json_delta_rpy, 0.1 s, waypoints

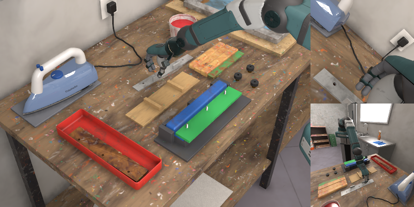R 700 416 46, 8 6 -99, 85 52 10, 26, tips 15 27 124, 21 67 125, 4 68 125. Base. Camera -442 640 955, 72 -14 -67, -20 -98 -1

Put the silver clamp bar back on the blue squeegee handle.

{"arm": {"position": {"x": 5.0, "y": -5.6, "z": -0.2}, "rotation": {"roll": -0.3, "pitch": -0.2, "yaw": 0.1}, "grip": 0.26, "thumb": {"thumb_x": 0.0, "thumb_y": -0.6, "thumb_z": -0.1}, "index": {"index_x": 0.0, "index_y": 0.1, "index_z": 0.0}, "middle": {"middle_x": 0.0, "middle_y": 0.2, "middle_z": 0.1}}, "base": {"forward": -0.1, "left": 0.0, "turn_left": 0.0}}
